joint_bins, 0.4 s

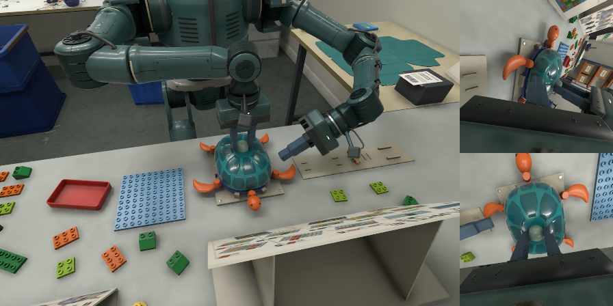R joints 91 16 -90 91 -89 90 -101, 449 -7 902, 0 1 -100, -6 -100 -1, 29. L joints 62 44 -68 87 120 -63 22, 492 90 874, -7 -81 -58, -5 -58 82, 0. Torso joints 326. Base. Camera 874 -155 1316, -68 19 -71, 28 96 -2

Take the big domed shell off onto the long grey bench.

132 128 131 128 132 132 128 0 128 128 128 128 128 128 128 0 128 128 128 128
